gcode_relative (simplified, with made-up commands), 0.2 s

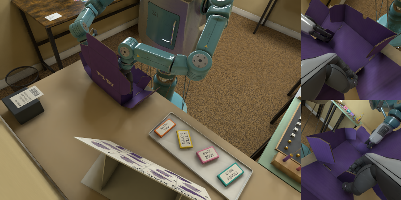R 448 -135 44, 1 -1 -100, 5 100 -1, 26, tips 15 26 124, 21 68 126, 4 67 125. L 465 102 77, 16 56 -82, -5 83 55, 0, tips 14 -36 123, 22 -45 124, 5 -41 118. Base. Camera 924 574 790, -52 -39 -76, -66 74 8

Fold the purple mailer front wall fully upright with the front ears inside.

T1 G91 G1 X-0.2 Y0.5 Z3.0 A0.0 B0.0 C0.0 S26.6
T2 M100 (thumb) 1.0 1.0 -0.1
